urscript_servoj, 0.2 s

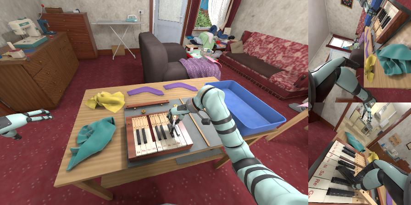R joints 34 34 0 117 108 -120 17, 461 -190 121, 1 4 -100, 44 90 4, 7, tips 11 28 106, 15 47 106, 5 47 105. L joints 8 72 17 129 93 -66 -3, 466 327 214, 49 10 -87, -58 78 -24, 81, tips 13 10 103, 18 -89 104, 3 -90 105. Torso joints 202. Base. Head -12 33. Camera 172 -18 547, 71 -17 -69, -20 -98 4
servoj([0.5873, 0.5959, -0.0077, 2.0367, 1.8855, -2.0911, 0.3027]) # right
rq_move(233) # right
set_thumb([0.011, 0.028, 0.106]) # right
set_index([0.015, 0.047, 0.106]) # right
set_middle([0.005, 0.047, 0.105]) # right
servoj([0.1354, 1.2606, 0.2972, 2.2496, 1.6177, -1.1488, -0.0592]) # left
rq_move(0) # left
set_thumb([0.013, 0.010, 0.103]) # left
set_index([0.018, -0.089, 0.104]) # left
set_middle([0.003, -0.090, 0.105]) # left
set_torso([0.202])
set_base([0.000, 0.000, 0.0000])
set_head([-0.2090, 0.5837])

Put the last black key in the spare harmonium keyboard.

servoj([0.7061, 0.5240, -0.1245, 1.9287, 1.9676, -2.1303, 0.1821]) # right
rq_move(255) # right
set_thumb([0.013, 0.041, 0.102]) # right
set_index([0.017, 0.046, 0.105]) # right
set_middle([0.004, 0.044, 0.104]) # right
servoj([0.1340, 1.2596, 0.2985, 2.2496, 1.6186, -1.1482, -0.0610]) # left
set_middle([0.003, -0.089, 0.105]) # left
set_head([-0.2072, 0.5843])
